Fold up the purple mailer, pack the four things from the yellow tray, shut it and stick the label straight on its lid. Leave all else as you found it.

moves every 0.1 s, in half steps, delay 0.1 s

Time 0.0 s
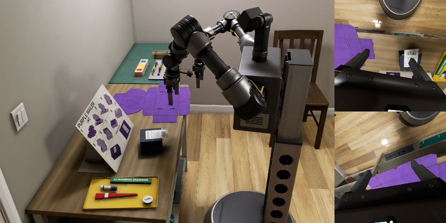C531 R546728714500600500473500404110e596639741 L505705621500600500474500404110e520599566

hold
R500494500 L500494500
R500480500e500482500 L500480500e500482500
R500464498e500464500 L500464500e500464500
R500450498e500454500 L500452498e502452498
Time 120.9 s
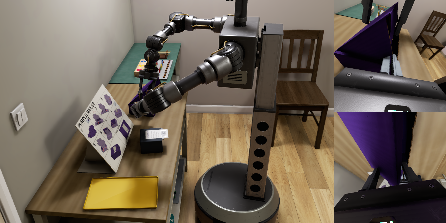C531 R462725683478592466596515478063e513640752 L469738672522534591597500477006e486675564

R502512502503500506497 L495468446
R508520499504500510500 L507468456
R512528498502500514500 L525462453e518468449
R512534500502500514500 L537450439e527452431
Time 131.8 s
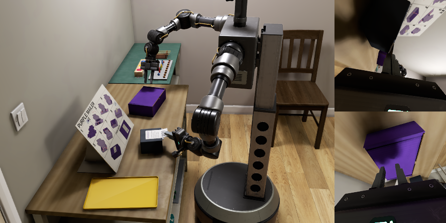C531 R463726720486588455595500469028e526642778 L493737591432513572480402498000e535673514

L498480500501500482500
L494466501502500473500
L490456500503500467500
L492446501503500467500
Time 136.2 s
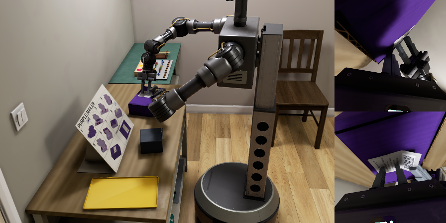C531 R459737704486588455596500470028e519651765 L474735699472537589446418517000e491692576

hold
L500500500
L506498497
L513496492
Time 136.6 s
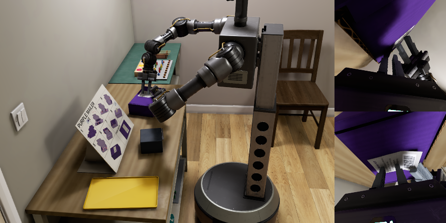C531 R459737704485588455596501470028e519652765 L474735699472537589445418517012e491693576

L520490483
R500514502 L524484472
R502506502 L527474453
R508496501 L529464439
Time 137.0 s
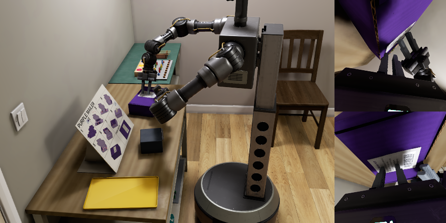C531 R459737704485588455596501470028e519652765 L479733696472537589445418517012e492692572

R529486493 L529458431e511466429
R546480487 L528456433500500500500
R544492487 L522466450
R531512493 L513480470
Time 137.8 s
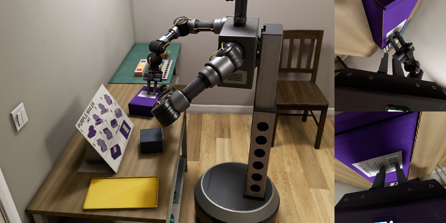C531 R468737701486588455595500470028e522652770 L486722678472537589445418517012e496684553

hold
hold
hold
hold
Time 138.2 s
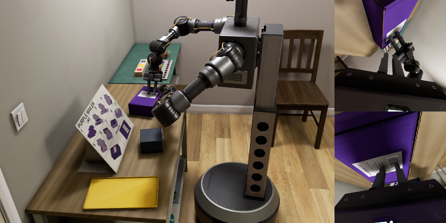C531 R468738701485588455595501470028e521651770 L486722678472537589445418517012e496684553

hold
L496502501
L494502501
L494502501
hold
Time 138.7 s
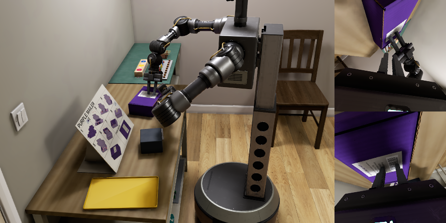C531 R468738701485588455595501470028e521652770 L486722678472537589445418517012e496684553

hold
R502498500 L498502500500500500538
R505478503502500498522
R517446520 L498500500
R537422543
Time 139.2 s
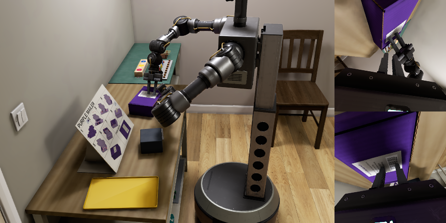C531 R469736701486588455595500470028e522650771 L485722678472537589445418517018e496684553

R562422569
R577430587e573446592
R579442591e584452592
R574448581e581462576
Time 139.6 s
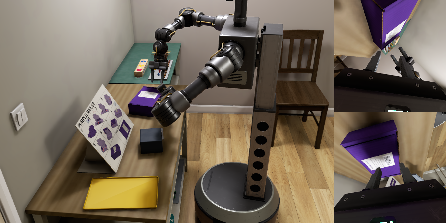C531 R480721714485588456595501470050e532640786 L486722678472537589445418517050e496684553

R554462558500498498500e564476557
R534474537e542484534
R517488518
hold
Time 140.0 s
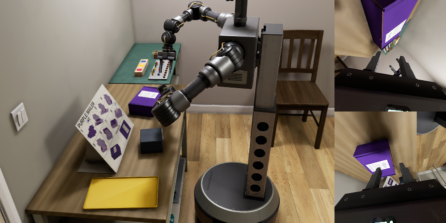C531 R492712727486588455596500470050e546634798 L486722678472537589445418517050e496684553

hold
hold
hold
hold
hold
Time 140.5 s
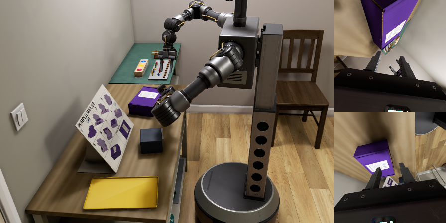C531 R492712728486588455596500471050e547634799 L485722678472537589445418517050e496684553

L502500500
L504498499
hold
hold
hold
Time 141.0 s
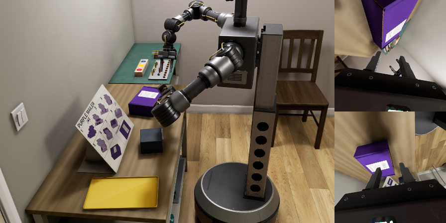C531 R492712728486588455596500471050e547634799 L486722678472537589445418517050e496684553

hold
hold
hold
hold
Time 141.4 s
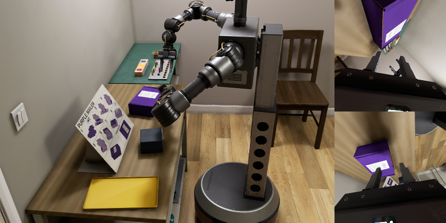C531 R492712728486588455596500471050e547634799 L486722678472537589445418517050e496684553

hold
hold
hold
hold
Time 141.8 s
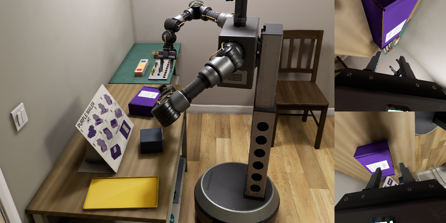C531 R492712728486588455596500471050e547634799 L486722678472537589445418517050e496684553

done
